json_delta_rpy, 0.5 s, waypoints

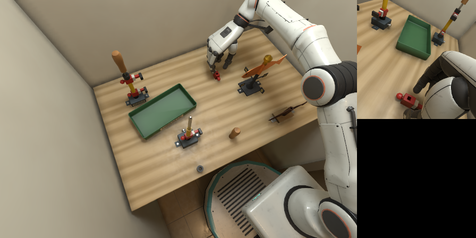R 713 -123 57, -15 3 -99, 20 98 0, 22, tips 21 35 177, 22 97 178, 9 61 105, -14 57 94, -31 56 84. Base. Camera 376 336 711, 32 -21 -92, -57 -82 -1

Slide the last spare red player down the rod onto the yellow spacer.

{"arm": {"position": {"x": -0.9, "y": 10.2, "z": -30.6}, "rotation": {"roll": -0.1, "pitch": 0.0, "yaw": -0.5}, "thumb": {"thumb_x": 0.2, "thumb_y": -0.6, "thumb_z": 0.0}, "index": {"index_x": -0.1, "index_y": -0.4, "index_z": -0.1}, "middle": {"middle_x": -0.1, "middle_y": 0.1, "middle_z": 0.0}, "ring": {"ring_x": 0.0, "ring_y": 0.0, "ring_z": -0.1}, "little": {"little_x": 0.2, "little_y": 0.0, "little_z": 0.0}}, "base": {"forward": -0.1, "left": 0.3, "turn_left": 0.0}}
